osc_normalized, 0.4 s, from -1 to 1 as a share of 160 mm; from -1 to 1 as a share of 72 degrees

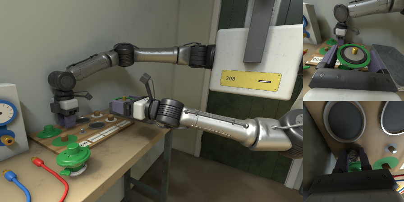R 538 -594 29, 0 0 -100, -5 100 0, 31. L 457 -355 140, 5 -100 0, -100 -5 0, 78. Base. Camera 842 -6 294, -82 -51 -27, -53 84 4

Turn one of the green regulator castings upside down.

[-0.014, 0.043, 0.195, 0.000, 0.000, 0.000, 0.35, 0.000, 0.000, 0.000, 0.000, 0.000, 0.000, -0.45, 0.000, 0.000, 0.000]
